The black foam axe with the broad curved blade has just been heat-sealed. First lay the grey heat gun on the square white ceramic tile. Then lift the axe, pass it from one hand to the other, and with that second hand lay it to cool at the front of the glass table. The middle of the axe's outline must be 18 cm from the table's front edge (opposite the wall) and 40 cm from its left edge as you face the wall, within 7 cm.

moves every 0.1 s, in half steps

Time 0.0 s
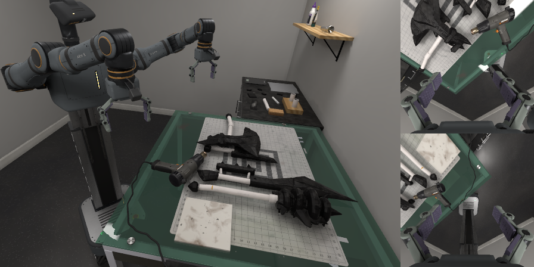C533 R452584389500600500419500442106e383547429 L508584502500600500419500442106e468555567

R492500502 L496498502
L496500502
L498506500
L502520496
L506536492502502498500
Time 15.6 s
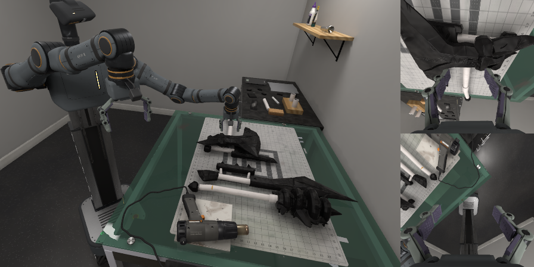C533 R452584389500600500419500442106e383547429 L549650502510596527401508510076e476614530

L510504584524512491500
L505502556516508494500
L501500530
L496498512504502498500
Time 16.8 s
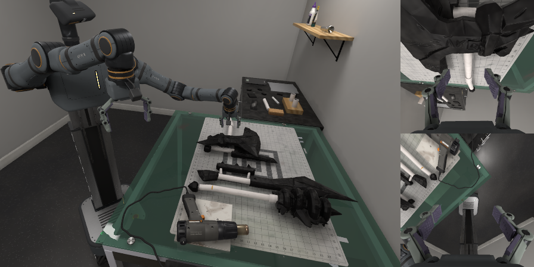C533 R452584389500600500419500442106e383547429 L551651513516592537402511517076e475613538

hold
hold
L496506506500500500484
L498520510
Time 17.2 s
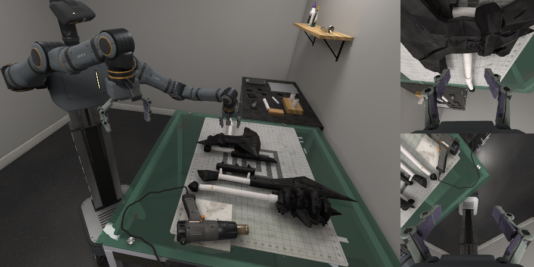C533 R452584389500600500419500442106e383547429 L551652514516592537402511517076e475613539

L502544516
L505564522
L507574526
L507574528500498498500
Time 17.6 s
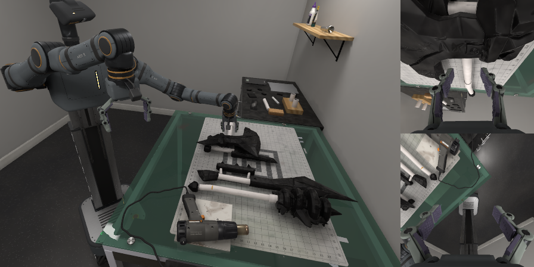C533 R452584389500600500419500442106e383547429 L552661517516592537402510517060e474615539

L507564526
L505552520
L502536516
L500522512
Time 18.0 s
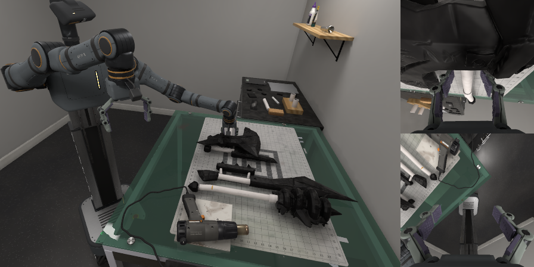C533 R452584389500600500419500442106e383547429 L553671520516592537402511516060e472618539

L498510508
hold
hold
hold
hold
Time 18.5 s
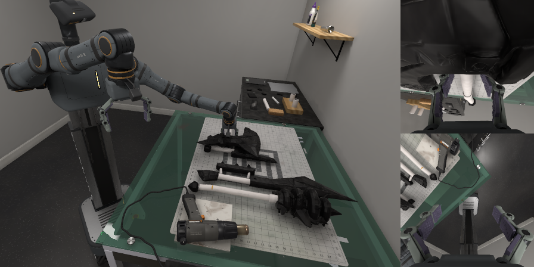C533 R452584389500600500419500442106e383547429 L554673521516591537402511516060e472618539

hold
L496496500500500500460
L496496500500500500460
L496496500500500500460
L496498500500500500460
L496498502500500500460
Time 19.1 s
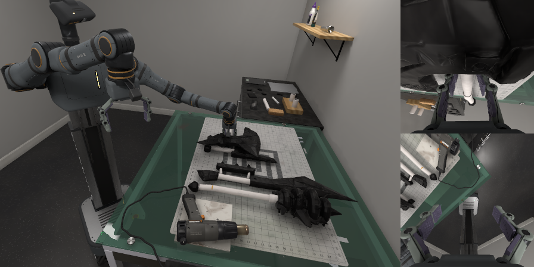C533 R452584389500600500419500442106e383547429 L554673521516591537402511516036e472618539

L496498502500500500464
L496496502
hold
hold
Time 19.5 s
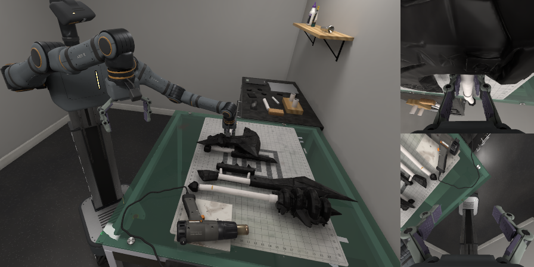C533 R452584389500600500419500442106e383547429 L554673521516592537402511516025e472618539

L496486502
L496474502
L496450500
L496432500
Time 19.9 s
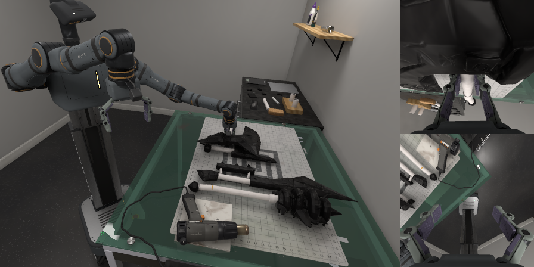C533 R453584389500600500419500442106e383547429 L554672521516592537402510516025e473617540

L496416500
L496416500
L496430500
L496450502
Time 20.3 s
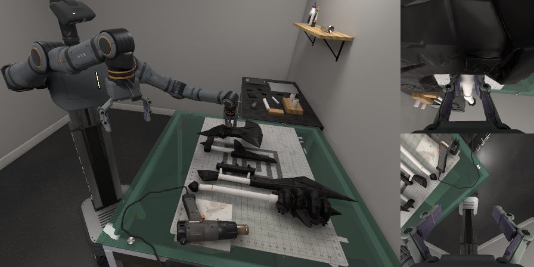C533 R452584389500600500419500442106e383547429 L554658521516592537402511516025e475612542

L496472502
L496484502
hold
hold
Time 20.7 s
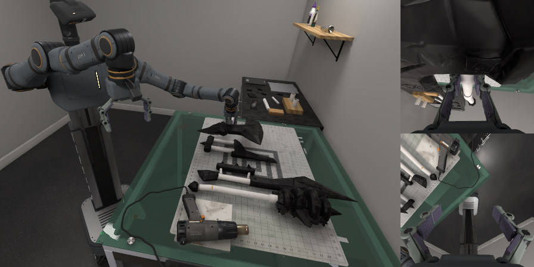C533 R452584389500600500419500442106e383547429 L554655521516592537402510516025e475611543

hold
R492500502500500500470 L488496504502496498500
L480498507502492498500
L464504513502482500500
R490500504 L450506519500472500500
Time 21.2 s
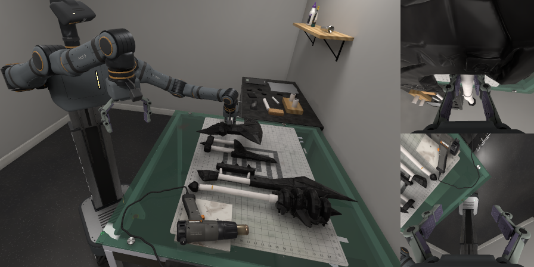C533 R453584389500600500419500442098e384549428 L552655522515591538401511512025e475611544

L435510524500462502500
L427510526500458502500
L423510522500456502500
L422508516500454502500
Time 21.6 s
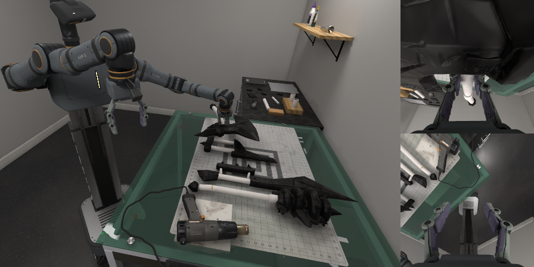C533 R452584389500600500419500442076e383548428 L541658526505591540401510488025e473608553

L422506508500452504500
L424506502500452504500
L424504496500454504500
L426502490500454504500
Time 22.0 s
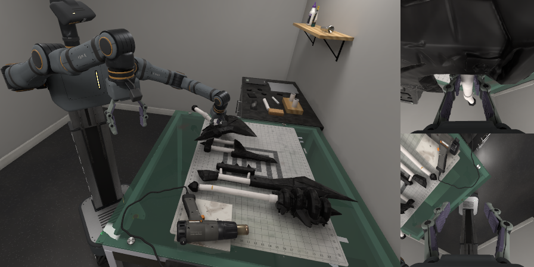C533 R452584389500600500419500442076e383548428 L530659526493591540407509464025e473604558

L426500482500454504500
L427500476500452504500
L427500470500452502500
L429498466498452502500
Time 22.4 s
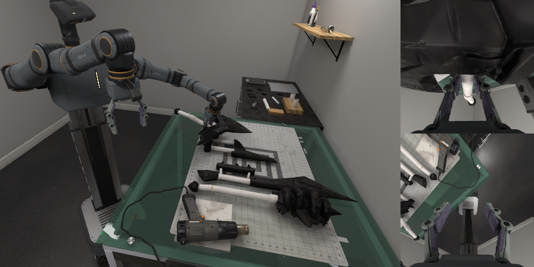C533 R452584389500600500419500442076e383548428 L517661522480591536423508437025e472602560

L431496460498454502500
L433494454498454504500
L433494448498454504500
L432494442498454502500
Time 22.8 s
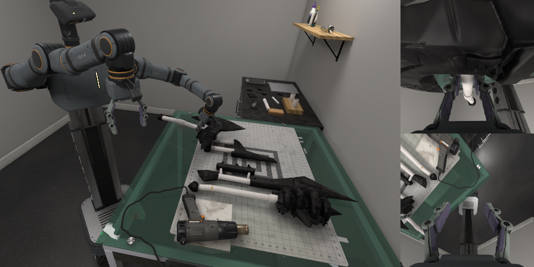C533 R452584389500600500419500442076e383548428 L506661514470591528443506418025e472601561

L434494438498454502500
L436492432498454502500
L436492428496454502500
R492500502500500498500 L438492424496454502500
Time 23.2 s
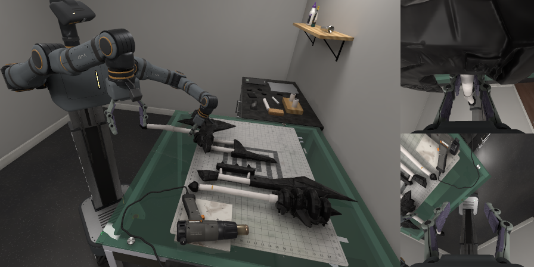C533 R452584389500600500419500442076e384548428 L496660503463591517468505405025e471605560

R498506500502502496500 L438492420496452502500
R504516498506504492500 L440492416496452502500
R514536492512508488500e509564470 L440492412496452502500
R520556483518512482500e513596456 L442492407496454502500
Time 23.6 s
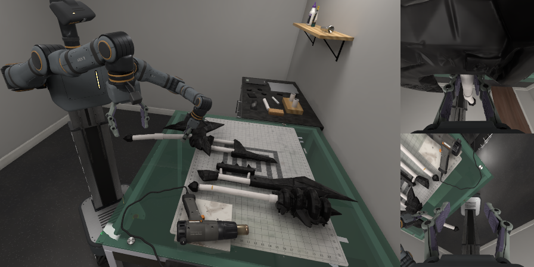C533 R454586389503600503418504443076e384550427 L487660489459591504496503400025e469613556

R519578479523516477500 L442494403496454502500
R513592478525520475500 L443494401496454502500
R500598482527524477500 L443494399496454502500
R488598486528526481500 L443494401496454502500
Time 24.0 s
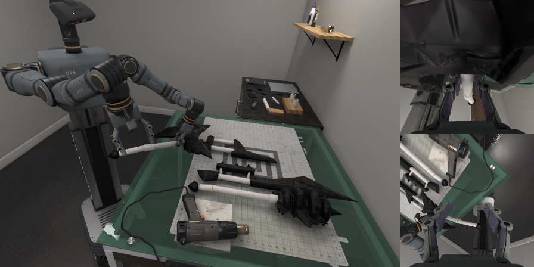C533 R458601384517597516414523455076e385574419 L478660472459591491524502403025e464625548

R480592495528526485500 L443494399494454500500
R476588499528526489500 L445496399494454500500
R472582503528526493500 L445498397494454500500
R472578505528526497500 L445500397496454500500
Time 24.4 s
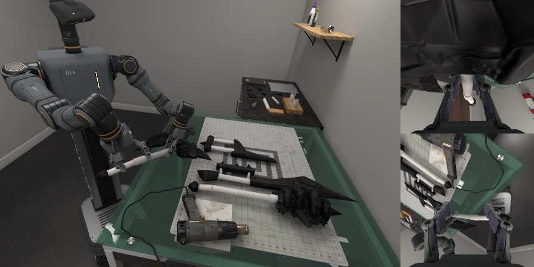C533 R455616384528592528410535473076e381594417 L469660454464591478550499414025e454638534

R472572507528524501500 L445502397496454500500
R474568509530524505500 L445504399496454500500
R474566509532522507500 L445506401496454500500
R474566511532522509500 L446510405496454500500
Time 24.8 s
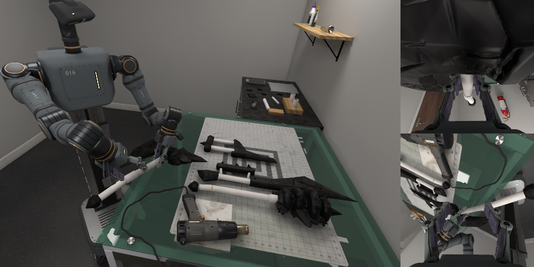C533 R451629385531587539407536493076e377603417 L460661437472590468572498431025e438647517

R472568511534524509500 L448514411496458500500
R472570511534524511500 L452520421496462498500
R468574513536526513500 L462530439496470498500
R466576513536526515500 L473540457498478500500
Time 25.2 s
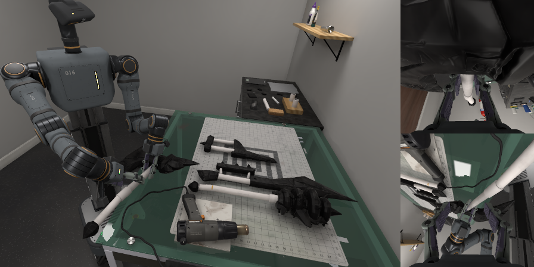C533 R447641386532579552405529513076e373608415 L452665422482590461587496450025e418649503

R462580515536526517500 L483550478498488500500
R462580515534526517500 L492554492
R462576515530524515500 L498554502
R462568515528522513500 L500548504
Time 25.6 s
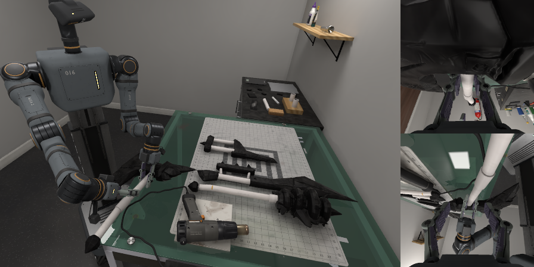C533 R441653388533571562406517530076e368614414 L450673419484590459589496455025e412649504

R466556513522520511500 L500534504
R470544511518516510500 L498522504
R478530509512512508500 L498510502
R484518506508506506500
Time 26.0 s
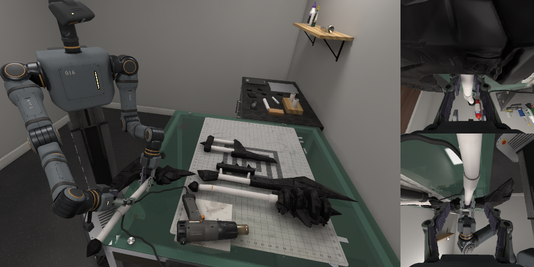C533 R436664389536564568410505543076e364618414 L450679419483590459589496455025e412650505

R492508506
R496502504
hold
hold
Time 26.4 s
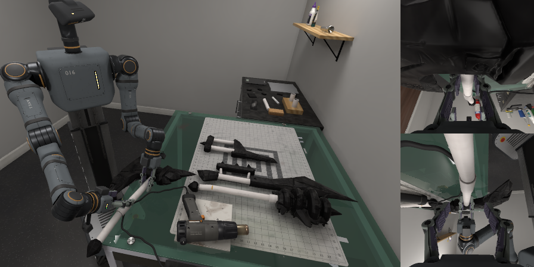C533 R435665390535564568410502544076e364618414 L450679419483590459589497455025e413649505

hold
hold
hold
R496494506
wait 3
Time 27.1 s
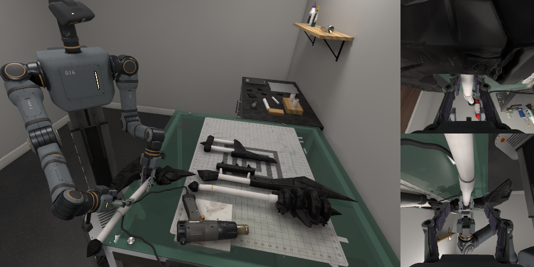C533 R435665390535564568410503544076e364619414 L450679419483590459589497455025e413650505

hold
L500502504498500498540
L500500504498500498540
L500498504498500498540
L498496504500500498540
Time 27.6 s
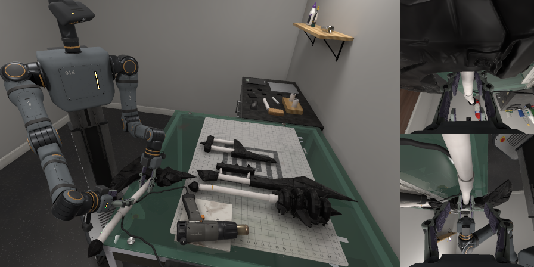C533 R435665390535564568410503544076e364619414 L450679419483590459589496455039e413650506

L498492504500500498540
L500488506500500500531
L504476512
L506462518
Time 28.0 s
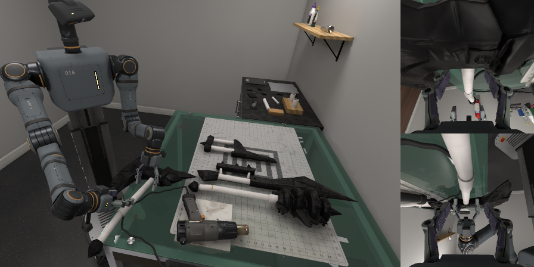C533 R435665390535564568410503544076e364619414 L451677420483590459589496455076e413650506

L511452522500500504500
L513450522504500508500
L517454520508500516500
L518460516511500522500
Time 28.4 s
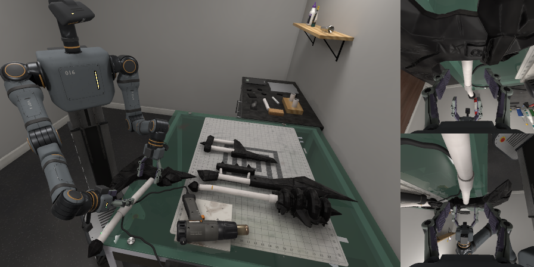C533 R435665390535564568410503544076e364619414 L453670423480590460590500455076e419650507

L520468511511500526500
L518472510511500528500
L514478508509500522500
L508484506506500516500
